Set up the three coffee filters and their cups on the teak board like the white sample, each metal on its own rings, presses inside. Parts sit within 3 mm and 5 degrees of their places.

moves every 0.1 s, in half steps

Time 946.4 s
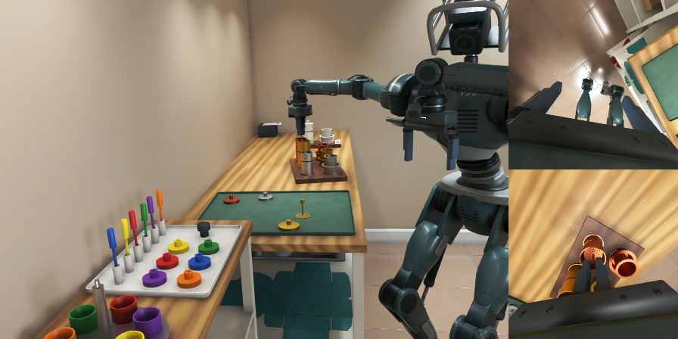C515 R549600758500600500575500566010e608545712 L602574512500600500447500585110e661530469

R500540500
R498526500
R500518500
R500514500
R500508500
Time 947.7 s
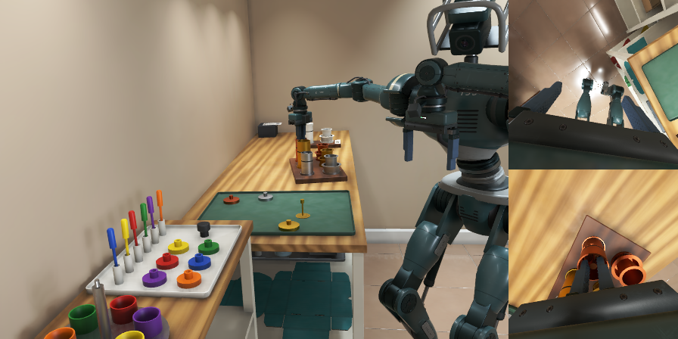C515 R548606758500600500575500566015e607547713 L602574512500600500447500585110e661530469

R500474500
R501446496
R498434469500498500500
R495440438500494500500e538488506
R490460410500490500500e542496507
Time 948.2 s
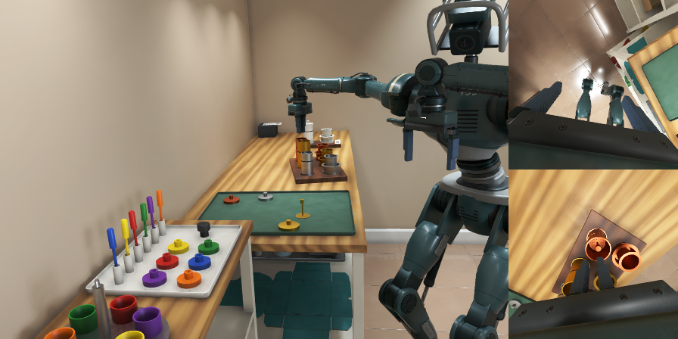C515 R548594751500600500574500567015e612544713 L602574512500600500447500585110e661530469

R487482395500486502520e540492504
R487496387498484500500e530498502
R489504385498484500500
R487508387498484500500
R487512385498484500500
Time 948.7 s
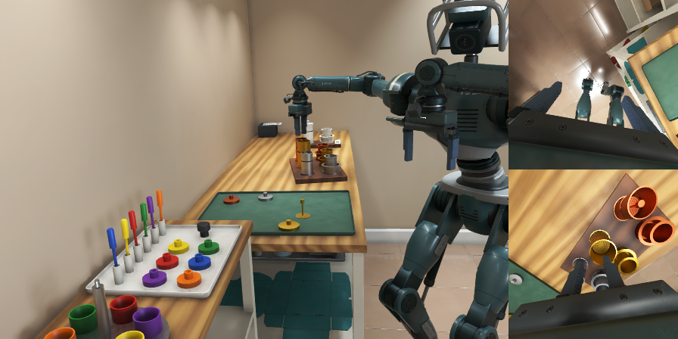C515 R545592725500600500565500576035e619543714 L602574512500600500447500585110e661530469

R487512387498484500500
R487512387498484500500e484506499
R487512389498484500500e472510498
R487512385498484500500e462508496
R487510387500484500500e458506495
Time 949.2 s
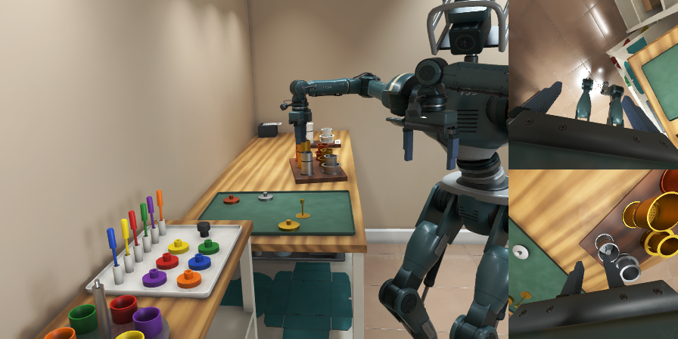C515 R542595694500600500553500585035e613544713 L602574512500600500447500585110e661530469

R489512387500484500500
R487510387498484500500
R489510389498486500500
R489512389498486500500
R489512387500484500500
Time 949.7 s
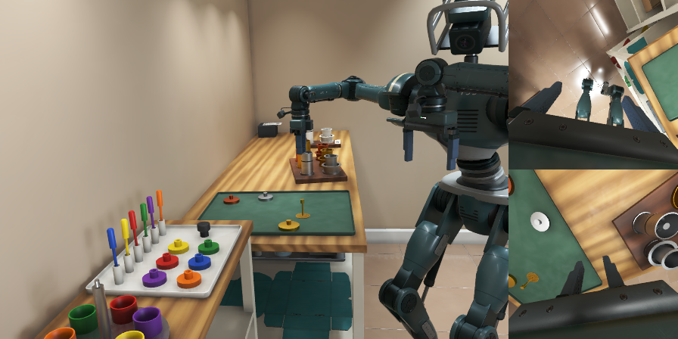C515 R538598661500600500539500592035e596546709 L602574512500600500447500585110e661530469

R487510387500484500500
R489510387498484502500
R487510387498484502500
R489512389500484500500
R489512389500484500500
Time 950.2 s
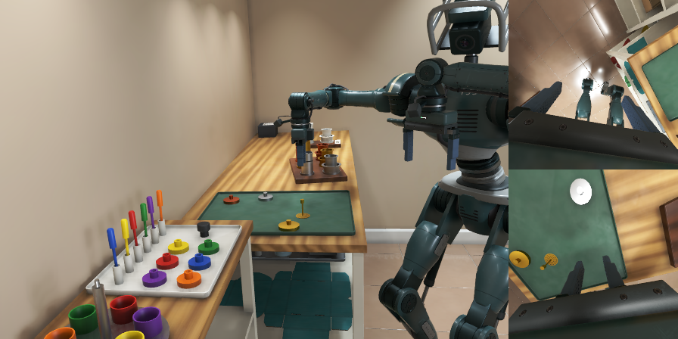C515 R535601630500600500525500597035e573552695 L602574512500600500447500585110e661530469

R489512389498484500500e428516426
R488516391500486500500
R488520393500486502500
R490530402500486500500
R491534418498488500500
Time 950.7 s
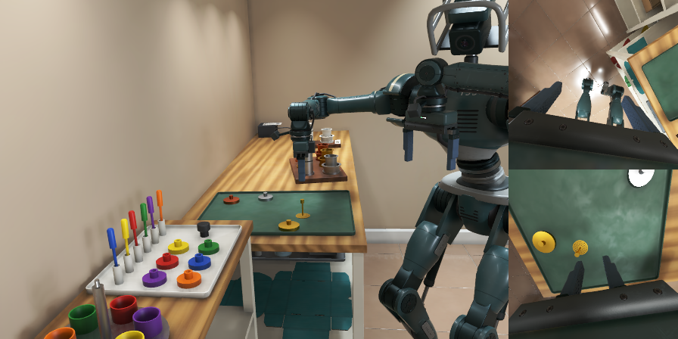C515 R532607601500600500511500599035e556557672 L602574512500600500447500585110e661530469

R495532446498492500500
R498526473
R500516492
hold
hold
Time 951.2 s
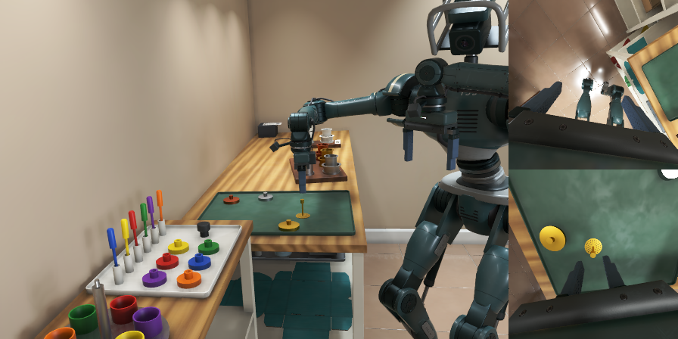C515 R532613593500600500507500600035e553560665 L602574512500600500447500585110e661530469

hold
R498510500500498502500
R496522501
R498534502
R498538500
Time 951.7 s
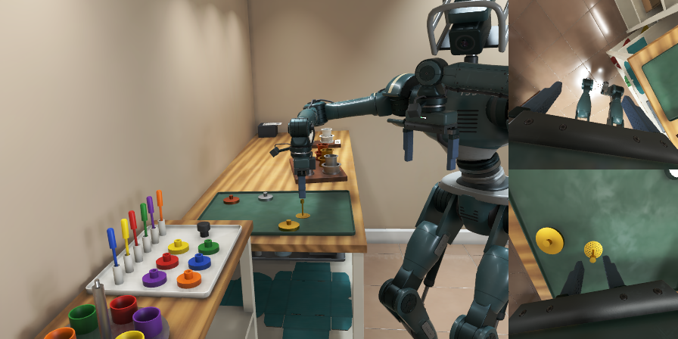C515 R531618594500600499506501600035e553562665 L602574512500600500447500585110e661530469

R498534500
R500524500
R500512500
R500504500
hold
R500500500502500500464
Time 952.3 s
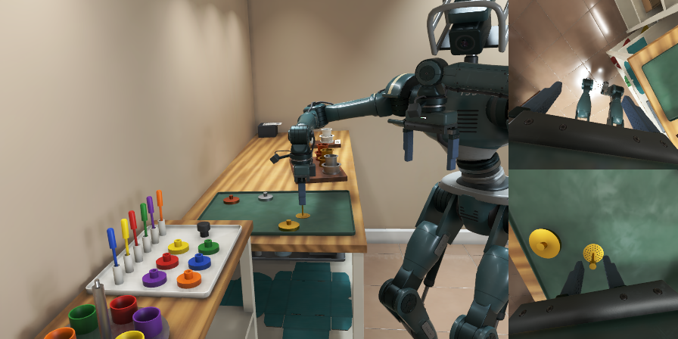C515 R531622594500600499507501600035e554564665 L602574512500600500447500585110e661530469

hold
R500498500500500500500
hold
R500500500
hold
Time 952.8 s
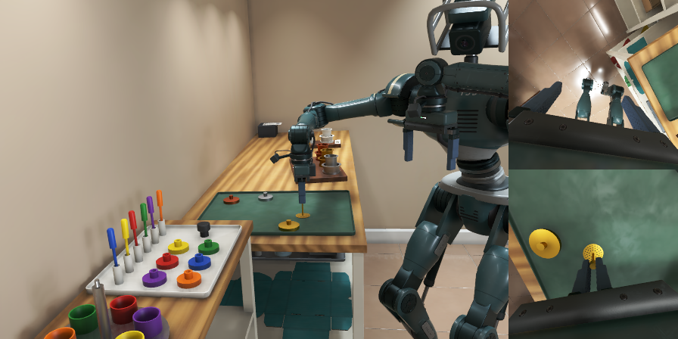C515 R531622594499600500507500600010e553564665 L602574512500600500447500585110e661530469

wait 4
R500502498
hold
hold
hold
R500488500
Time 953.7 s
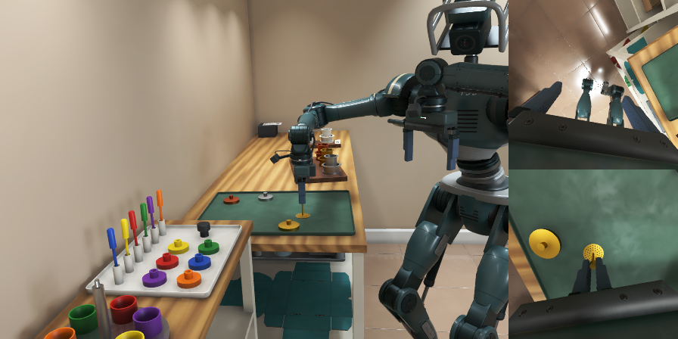C515 R531622593499600500506500600010e553564665 L602574512500600500447500585110e661530469

R501474504
R502464529500502500500
R505464556
R507464581500506500500
R510466596500508500500
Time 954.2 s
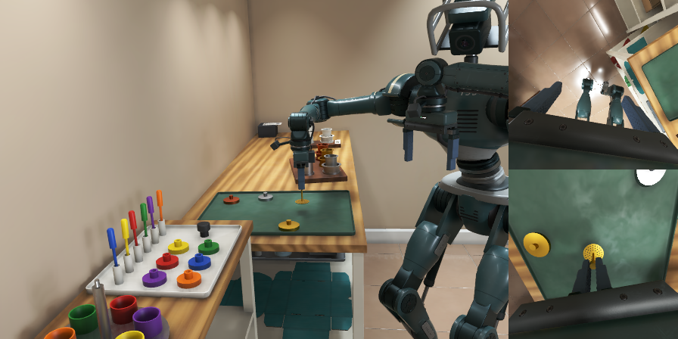C515 R532613607499600500510500600010e557559675 L602574512500600500447500585110e661530469

R511468604500508500500
R511470602500508500500
R511472602500508498500
R511472604500508498500
R511474604502508500500
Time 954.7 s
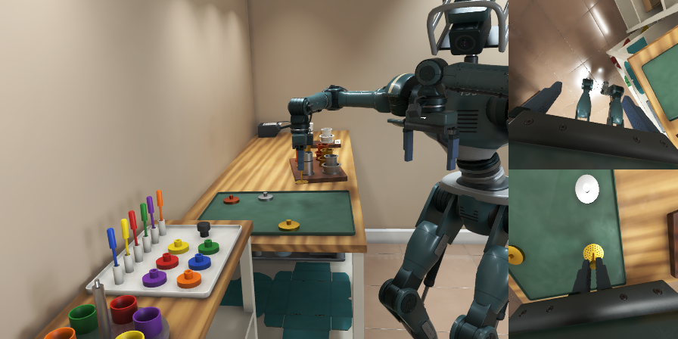C515 R535606632500600499517501599010e575552696 L602574512500600500447500585110e661530469

R511474604502508500500
R511472604500508498500
R511472602500508500500
R511472604500508500500e575488534
R511472604500508500500
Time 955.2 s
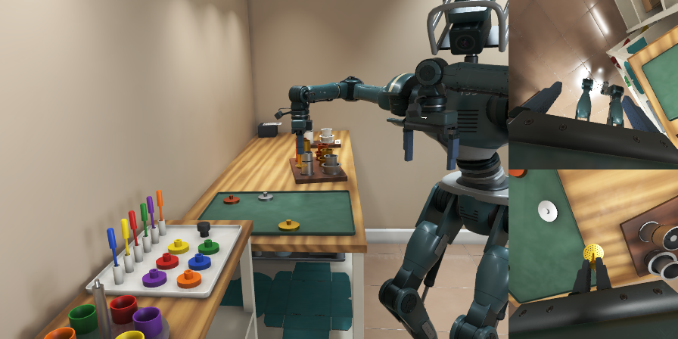C515 R538597663499600499524501597010e596546709 L602574512500600500447500585110e661530469

R511474604502508498500
R513474605502508498500
R511474602500508500500
R511472604500510500500
R511472604502510500500e538498506
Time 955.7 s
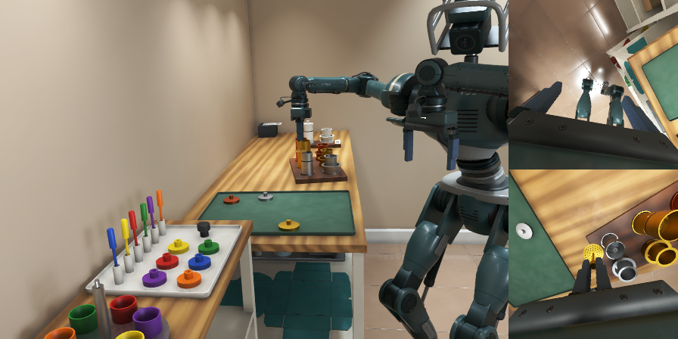C515 R541590692500600499532501595010e612543713 L602574512500600500447500585110e661530469

R511472604502508500500e530502504
R511474602500508500500
R511474602500508500500
R511476594502508500500
R509478582502506500500
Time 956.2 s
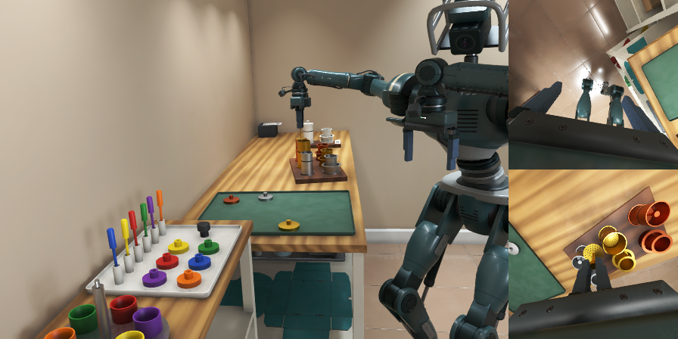C515 R544583719499600499539501592010e618543714 L602574512500600500447500585110e661530469

R507484557502504498500
R503490535
R501496516
hold
hold
hold
